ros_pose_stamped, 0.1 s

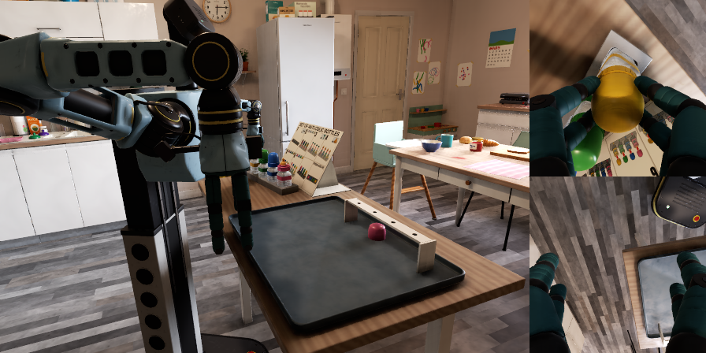R 291 -448 294, 0 0 -100, -34 94 -1, 112, tips 19 -66 131, 19 66 131, -19 66 131, -19 -66 131. L 74 700 144, 0 0 -100, 30 95 0, 31, tips 19 23 130, 19 -24 130, -19 -24 130, -19 24 131. Base. Camera 430 -863 492, -19 94 -29, 98 18 -5
right_pose: {position: {x: 0.2905, y: -0.4480, z: 0.2941}, orientation: {x: -0.172, y: 0.985, z: -0.002, w: 0.001}}
right_gripper: {position: 0.1117}
right_thumb: {thumb_x: 0.0186, thumb_y: -0.0659, thumb_z: 0.1311}
right_index: {index_x: 0.0186, index_y: 0.0659, index_z: 0.1311}
right_middle: {middle_x: -0.0186, middle_y: 0.0658, middle_z: 0.1312}
right_ring: {ring_x: -0.0186, ring_y: -0.0658, ring_z: 0.1312}
left_pose: {position: {x: 0.0736, y: 0.7002, z: 0.1438}, orientation: {x: 0.152, y: 0.988, z: 0.001, w: 0.000}}
left_gripper: {position: 0.0310}
left_thumb: {thumb_x: 0.0191, thumb_y: 0.0230, thumb_z: 0.1304}
left_index: {index_x: 0.0186, index_y: -0.0242, index_z: 0.1303}
left_middle: {middle_x: -0.0186, middle_y: -0.0241, middle_z: 0.1304}
left_ring: {ring_x: -0.0186, ring_y: 0.0240, ring_z: 0.1306}
base: {forward: 0.0000, left: 0.0000, turn_left: 0.000}

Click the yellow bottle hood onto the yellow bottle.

right_pose: {position: {x: 0.2908, y: -0.4483, z: 0.2937}, orientation: {x: -0.172, y: 0.985, z: -0.002, w: 0.001}}
right_thumb: {thumb_x: 0.0186, thumb_y: -0.0658, thumb_z: 0.1312}
right_index: {index_x: 0.0186, index_y: 0.0657, index_z: 0.1312}
right_middle: {middle_x: -0.0186, middle_y: 0.0657, middle_z: 0.1312}
right_ring: {ring_x: -0.0186, ring_y: -0.0657, ring_z: 0.1312}
left_pose: {position: {x: 0.0742, y: 0.6995, z: 0.1414}, orientation: {x: 0.152, y: 0.988, z: 0.001, w: 0.000}}
left_gripper: {position: 0.0165}
left_thumb: {thumb_x: 0.0185, thumb_y: 0.0055, thumb_z: 0.1249}
left_index: {index_x: 0.0196, index_y: 0.0064, index_z: 0.1173}
left_middle: {middle_x: -0.0176, middle_y: 0.0065, middle_z: 0.1167}
left_ring: {ring_x: -0.0176, ring_y: -0.0063, ring_z: 0.1175}
